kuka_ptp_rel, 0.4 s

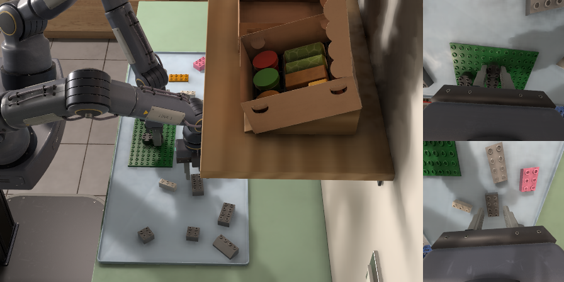R joints 4 58 13 76 -39 54 -68, 572 -163 58, 0 0 -100, 99 10 0, 43. L joints -29 60 -7 96 -22 34 45, 448 1 31, 1 0 -100, 1 -100 0, 30. Torso joints 532. Base. Camera 646 -1364 1449, -2 69 -72, 100 2 -1

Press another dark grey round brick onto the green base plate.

R: PTP_REL {A1 -0.02, A2 -0.14, A3 -0.02, A4 0.23, A5 -0.03, A6 -0.11, A7 0.10}
L: PTP_REL {A1 -0.25, A2 -0.87, A3 -0.02, A4 0.34, A5 0.02, A6 0.59, A7 -0.08}
L: GRIP(41.1)
